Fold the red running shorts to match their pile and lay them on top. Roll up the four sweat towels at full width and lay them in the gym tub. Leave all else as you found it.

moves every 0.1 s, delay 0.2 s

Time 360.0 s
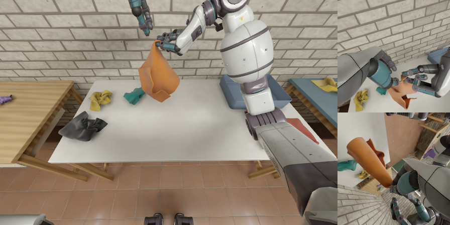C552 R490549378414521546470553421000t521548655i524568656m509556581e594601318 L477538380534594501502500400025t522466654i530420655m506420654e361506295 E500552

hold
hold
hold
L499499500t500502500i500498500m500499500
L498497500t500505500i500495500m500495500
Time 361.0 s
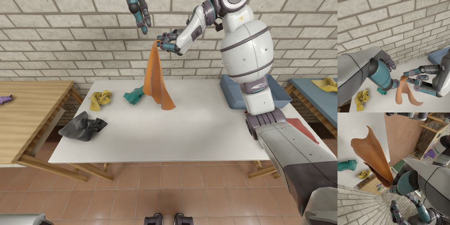C552 R490549378414521546470553421000t521548655i524568656m509556581e594601318 L475535380534594501502500400040t521472654i530412655m506412655e360506294 E500552

L473481500t500504500i500496500m500496500
L473485500t500507500i500494500m500493500e488500485
L474490500t500507500i500493500m500493500e489501486
L482495500t500505500m500495500e492502490
R500500500 L492498500
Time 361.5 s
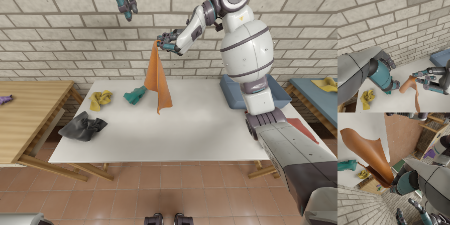C552 R490549378414521546470553421000t521548655i524568656m509556581e594601318 L463526380534594501502501400050t521477654i530406655m506407655e355506287 E500552

hold
hold
hold
hold
L499500500
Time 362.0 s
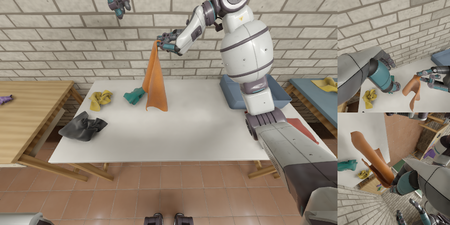C552 R489549378414521546470553421000t521548655i524568656m509556581e594601318 L459524380534594501502500400059t521482654i530402655m506402655e353506285 E500552

hold
hold
hold
hold
hold
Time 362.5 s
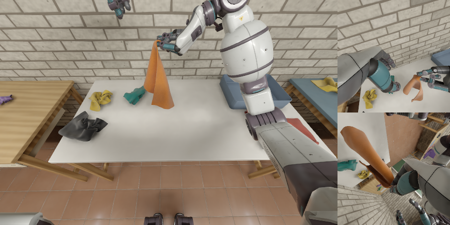C552 R490549378414521546470553421000t521548655i524568656m509556581e594601318 L458524380534594501502500400059t521482654i530402655m506402655e353506285 E500552

hold
hold
hold
hold
hold
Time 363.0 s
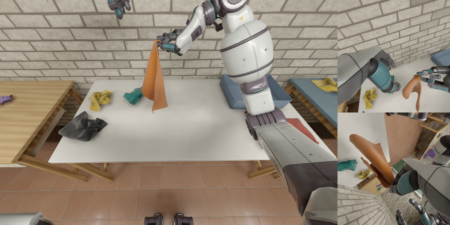C552 R490549378414521546470553421000t521548655i524568656m509556581e594601318 L458524380534594501502500400059t521482654i530402655m506402655e353506285 E500552

hold
hold
hold
hold
hold
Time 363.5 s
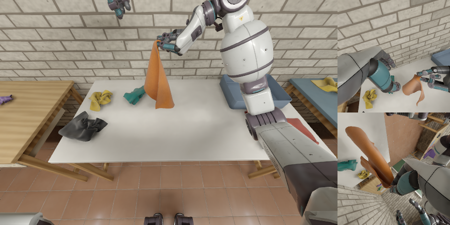C552 R489549378414521546470553421000t521548655i524568656m509556581e594601318 L458524380534594501502500400059t521482654i530402655m506402655e353506285 E500552

hold
hold
hold
hold
hold
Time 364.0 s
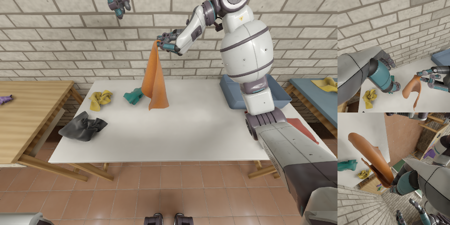C552 R489549378414521546470553421000t521548655i524568656m509556581e594601318 L458524380534594501502500400059t521482654i530402655m506402655e353506285 E500552

hold
hold
hold
hold
Lt500502500i499498500m500502499
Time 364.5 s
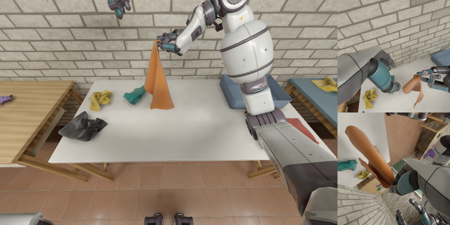C552 R489549378414521546470553421000t521548655i524568656m509556581e594601318 L458524380534594501502500400059t521482654i530402655m506402655e353506285 E500552

Lt500509501i497489501m500517492
Lt500520501i495478501m501535472
Lt501523500i494477499m502539450
Lt501522497i495481496m502525455
Lm501509473
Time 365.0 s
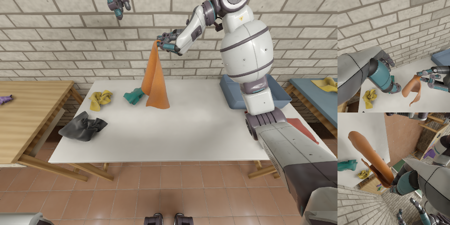C552 R490549378414521546470553421000t521548655i524568656m509556581e594601318 L458524380534594501502500400065t521491655i527390656m506421644e353506285 E500552

Lt500507498m501503490
Li499498500m501500493
hold
hold
hold
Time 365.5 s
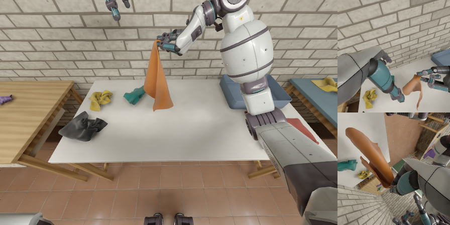C552 R489549378414521546470553421000t521548655i524568656m509556581e594601318 L458524380534594501502500400085t522514652i522370652m509447596e353506285 E500552

hold
hold
hold
R501498500502499498500 L499501500500500498500t500497501i500503501
R502496500505498496500 L497502500500500496500t500496501i500504501
